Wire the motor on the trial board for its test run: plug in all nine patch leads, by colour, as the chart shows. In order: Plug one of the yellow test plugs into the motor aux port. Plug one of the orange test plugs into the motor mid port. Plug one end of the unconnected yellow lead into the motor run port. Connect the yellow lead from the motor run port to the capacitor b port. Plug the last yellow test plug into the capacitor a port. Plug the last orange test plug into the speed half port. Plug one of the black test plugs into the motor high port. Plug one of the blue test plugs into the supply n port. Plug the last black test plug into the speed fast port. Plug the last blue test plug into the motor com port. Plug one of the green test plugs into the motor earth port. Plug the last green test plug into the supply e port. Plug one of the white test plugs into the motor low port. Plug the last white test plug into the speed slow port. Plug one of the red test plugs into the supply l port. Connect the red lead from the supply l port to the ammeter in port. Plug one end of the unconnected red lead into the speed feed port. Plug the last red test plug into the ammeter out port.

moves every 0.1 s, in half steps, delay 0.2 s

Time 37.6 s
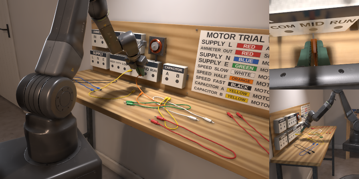C520 R515570507535582545579500439012e461457425

R511498509500502500500
R512498513
R513498515
R516498518
R515498516
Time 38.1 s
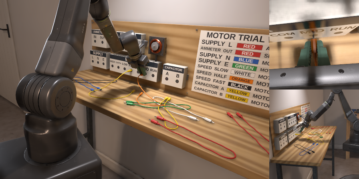C520 R518570509535583544578500437012e461458427

R509498508
R499498496
R497498494
hold
hold
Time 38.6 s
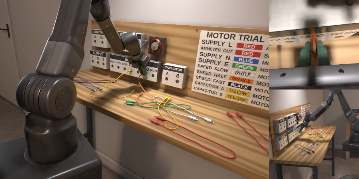C520 R519570511535583544578500438012e462459428

R499496496500500500515
hold
hold
hold
R499498496
hold
